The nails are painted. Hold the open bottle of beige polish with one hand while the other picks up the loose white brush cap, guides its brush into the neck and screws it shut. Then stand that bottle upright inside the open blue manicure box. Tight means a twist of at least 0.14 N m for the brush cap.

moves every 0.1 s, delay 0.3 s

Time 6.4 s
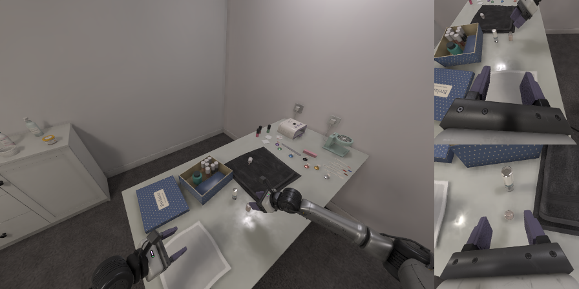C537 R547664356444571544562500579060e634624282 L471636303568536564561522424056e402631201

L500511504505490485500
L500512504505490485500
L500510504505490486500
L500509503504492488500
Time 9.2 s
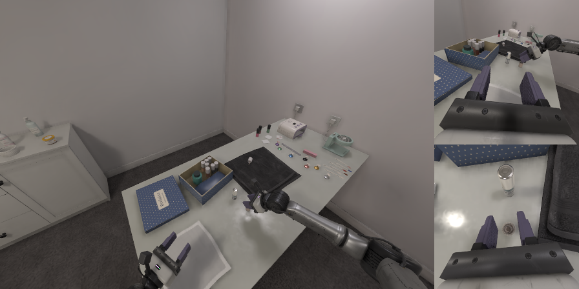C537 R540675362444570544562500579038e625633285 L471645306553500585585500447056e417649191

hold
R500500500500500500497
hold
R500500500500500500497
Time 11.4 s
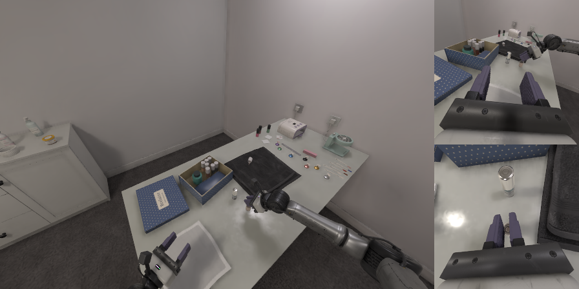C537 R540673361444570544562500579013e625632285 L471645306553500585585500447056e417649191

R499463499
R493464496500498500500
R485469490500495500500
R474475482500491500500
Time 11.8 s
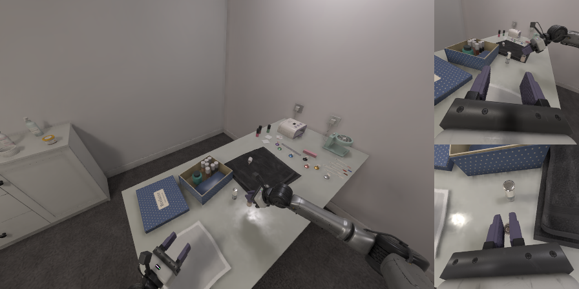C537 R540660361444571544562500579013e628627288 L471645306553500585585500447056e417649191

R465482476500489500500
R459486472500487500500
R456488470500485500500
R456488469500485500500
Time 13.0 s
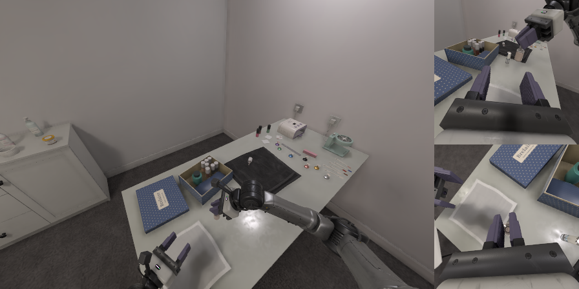C537 R493639328430571508512500599013e600635304 L471645306553500585585500447056e417649191

R466491475500488500500
R475493482500491500500
R485495489500495500500
R493498495
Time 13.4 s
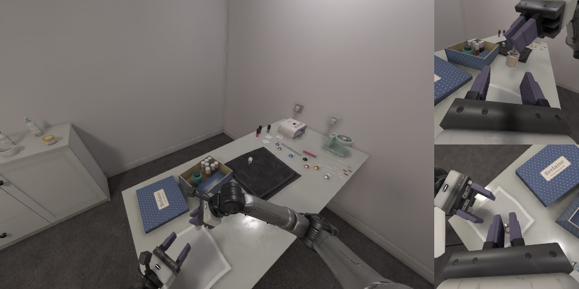C537 R476635316430571494492500600013e582637309 L471645306553500585585500447056e417649191

L501500500
hold
hold
R501500500500499500500 L501500502500500500495
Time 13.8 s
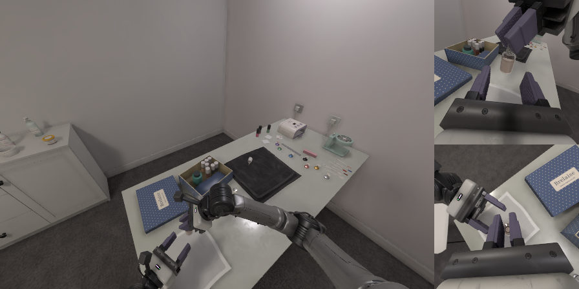C537 R472633313430571491487500599013e577637310 L471645306553500585585500447056e417649191

L503500505
L506500510
L508500513
L509500516500500500495
L510500517
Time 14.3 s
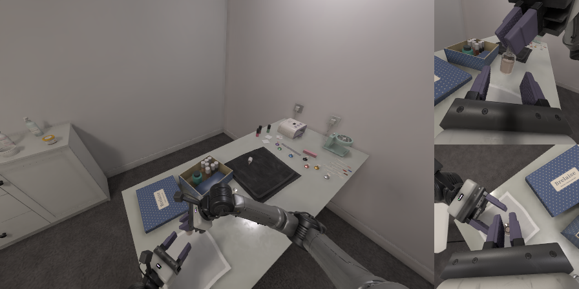C537 R472634313430571491486500599013e578637310 L472645307554500584584500446053e418649193

L509500515
L507500511
L504500507
L502500504
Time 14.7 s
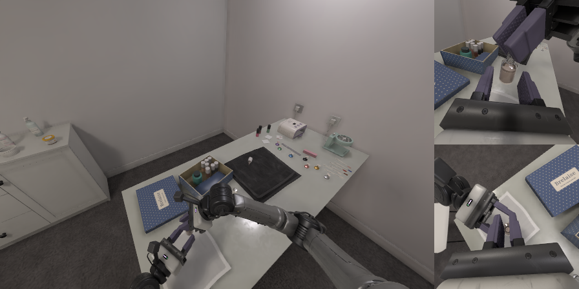C537 R472633313430571491486500599013e577637310 L476645314554500584584500446046e422649199

hold
hold
L500500500500500500495
hold
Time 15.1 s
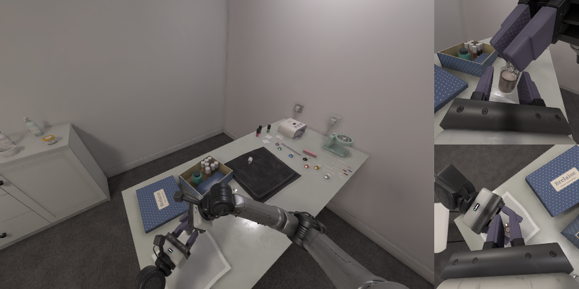C537 R472633313430571491486500599013e577637310 L477645317554500584584500446046e423649202

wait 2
L500500500500500500495
L500500500500500500495
L500500500500500500495
L500500500500500500495
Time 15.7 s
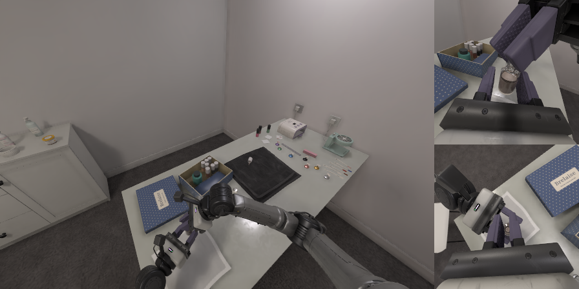C537 R472634313430571491486500599013e577637310 L478645317554500584584500446038e423649202

L500500500500500500495
L500500500500500500495
L499500500500500500495
hold
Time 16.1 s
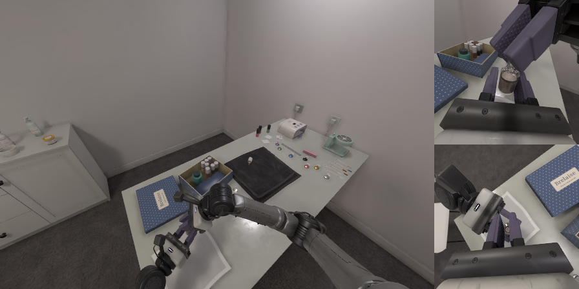C537 R472633313430571491486500599013e577637310 L478645317554500584584500446028e423649202

hold
L500500500500500500495
hold
hold
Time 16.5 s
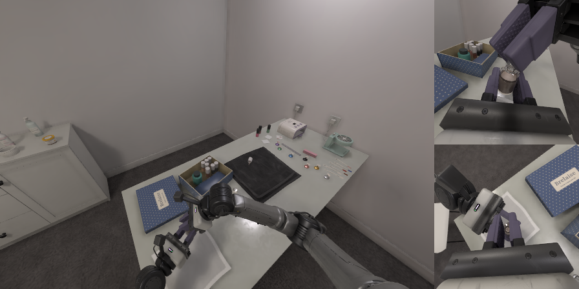C537 R472634313430571491486500599013e577637310 L477645317554500584584500446026e423649202

B502500500
B507500498
L499500501500500500504 B516500497
B525500495
B533500493
B540500492
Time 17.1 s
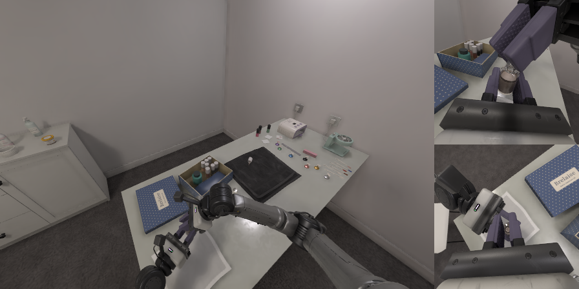C537 R469635311430571491486500599013e574638309 L475646315554500584584500446026e420650201

B547501490
B554501489
B559501488
B564502487
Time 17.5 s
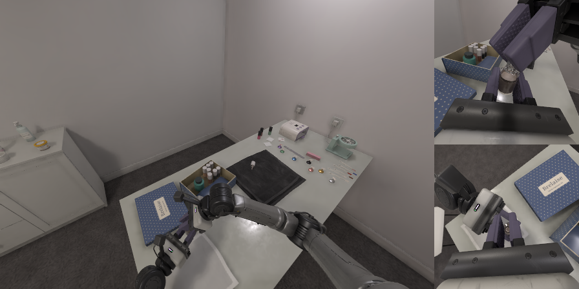C538 R468637315430571492488500599013e573640310 L473649319555500584584500445026e417652204

B568503486
L499500500 B571504486
B572504485
B572505485
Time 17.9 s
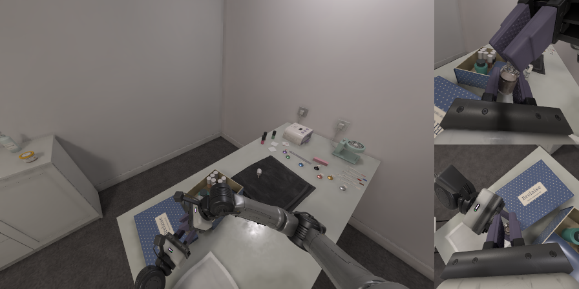C538 R467635318430571492488500599013e572638313 L473647322555500584584501445026e416650208

B572506485
B571507486
B569508486
B565508486
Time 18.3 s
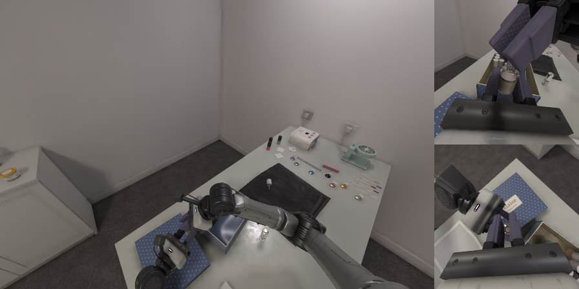C537 R468635315430571491486500599013e573638312 L473647319554500584584500446026e419651204

B561507487
B556507489
B551508490
B544507491
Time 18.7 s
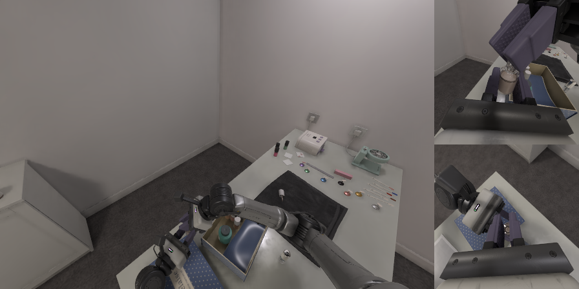C537 R464638318430571492488499599013e569641312 L469650321555500584584501445026e413654207

B536506492
B528505494
B520503496
B512502498
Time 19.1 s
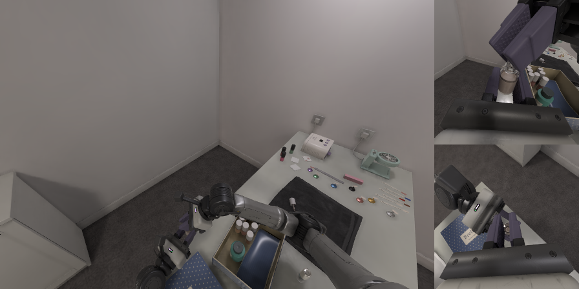C537 R470637314430571491486499599013e575640310 L475649317554500584584501446026e421653202

hold
hold
hold
hold
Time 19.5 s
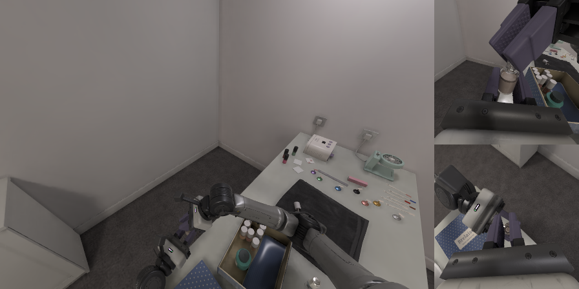C537 R470637312430571491487500599013e576640308 L475649315554500584584501446026e421653200

hold
hold
hold
R500500500500500500523
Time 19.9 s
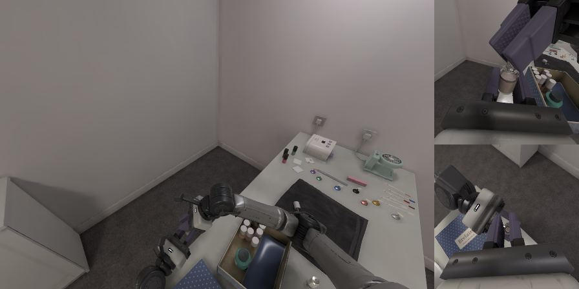C537 R470637312430571491486500599013e576640308 L476649315554500584584501446026e421653200

hold
hold
hold
hold
hold
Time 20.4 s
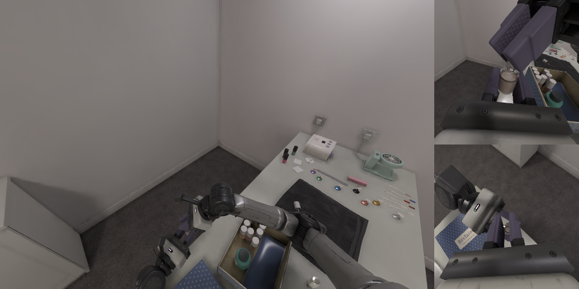C537 R470637311430571491486500599016e576640308 L476649315554500584584501446026e421653200

hold
R502498500
R506495501
R512490502
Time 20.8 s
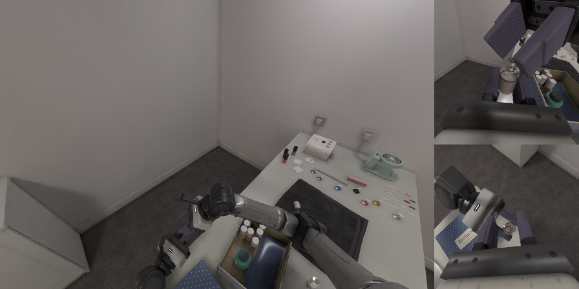C537 R470637311430571491486500599036e576640308 L476649315554500584584500446026e421653200

R519486503500499500526
R527486506500497499500
R534490510501494499500
R541497513502491499500
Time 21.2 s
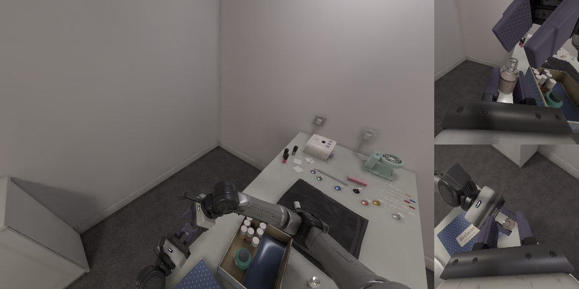C537 R475633312430571490486499599036e580638309 L476649315554500584584500446026e421653200

R545505515502489498500
R548511517502487497500
R549512518502486497500
R550513518502486498500e539481490
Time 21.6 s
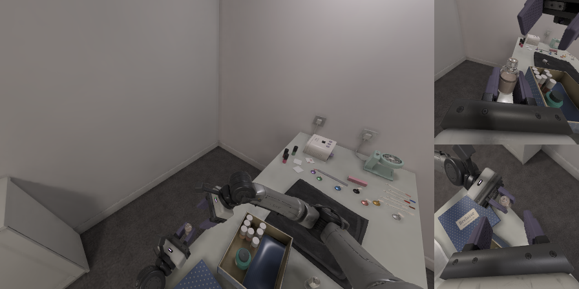C537 R492631317433572484474498597062e596631309 L476649315554500584584500446026e421653200

R550513518502486498500e535482489
R549514517502485497500
R550513518502485497500
R550513519502486497500
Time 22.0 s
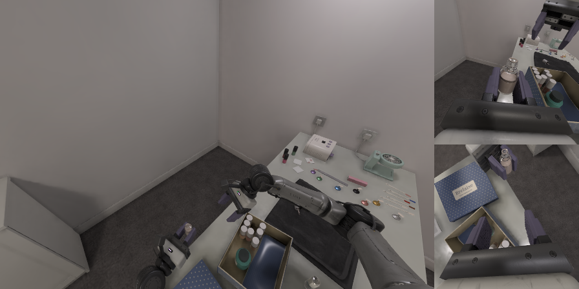C537 R513637325440575473455496589062e613623305 L476649315554500584584500446026e421653200

R550513519502486498500
R550513518502486498500
R550513518502485497500
R550513519503485497500
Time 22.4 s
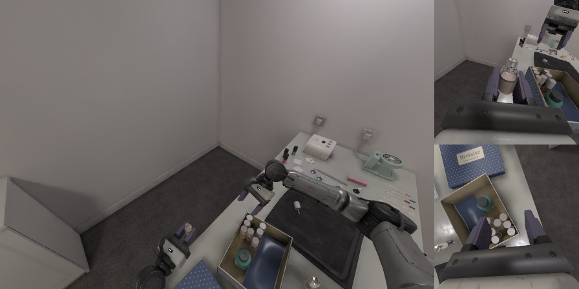C537 R534642332449578464438496578062e624613302 L476649315554500584584500446026e421653200

R549513519503486497500
R550513518502486497500
R550513518502486497500
R550514519503486497500
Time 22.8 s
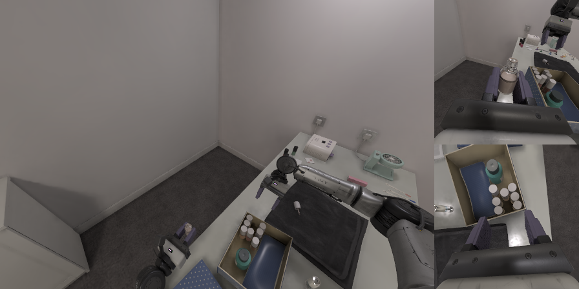C537 R555647340460581457423496563062e629606300 L476649315554500584584500446026e421653200

R550514519503485497500
R551514519502485497500
R550513519502486497500
R548515519503486497500
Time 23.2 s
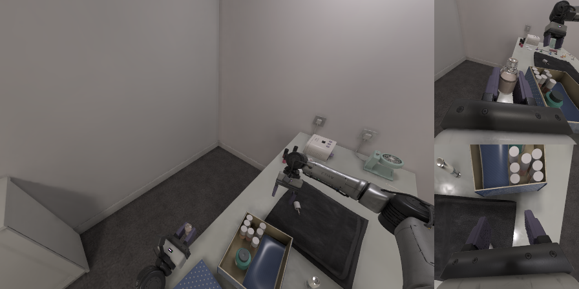C537 R577653348472584453411497546062e631603300 L476649315554500584584500446026e421653200

R546517518503487497500
R537522515502489497500
R527527511501491498500
R515532507
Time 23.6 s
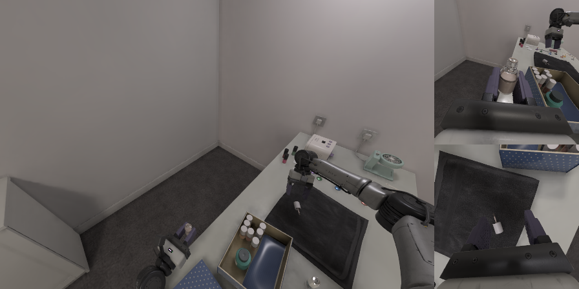C537 R597659356485586451404498527062e629604302 L476649315554500584584500446026e421653200

R506533503501498499500
R501527501
R500518500
R499509501
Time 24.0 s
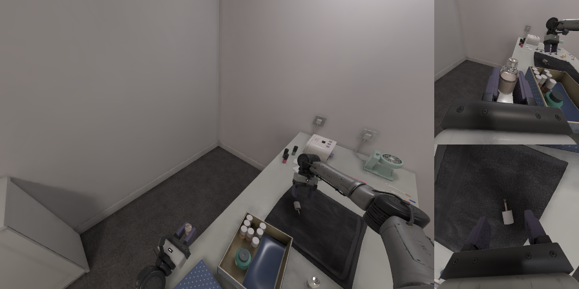C537 R605671359490586450402499520062e624610304 L476649315554500584584500446026e421653200

hold
hold
R500500500
R500501500500499500497
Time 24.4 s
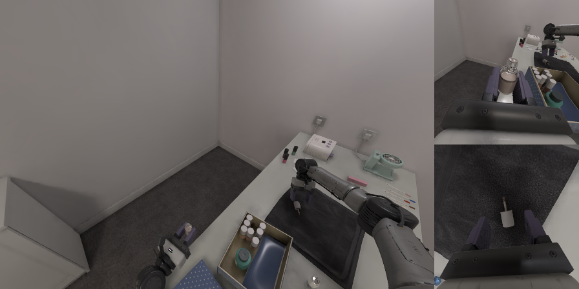C537 R605676359490587451402500519062e622613304 L476649315554500584584500446026e421653200

R500502500
R500504500
R501509500
R501514500500500500497
R501517500500499500500
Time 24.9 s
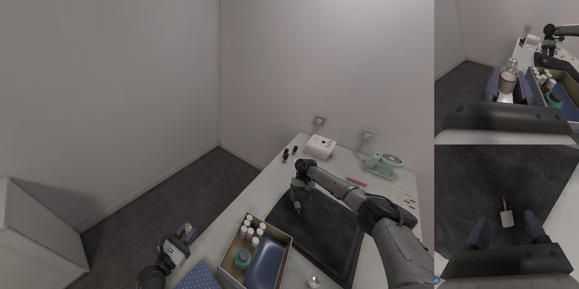C537 R605677359491587451402500518059e622613304 L476649315554500584584500446026e421653200

R502518501500499500497
R501517501
R501513500500500500497
R500509500
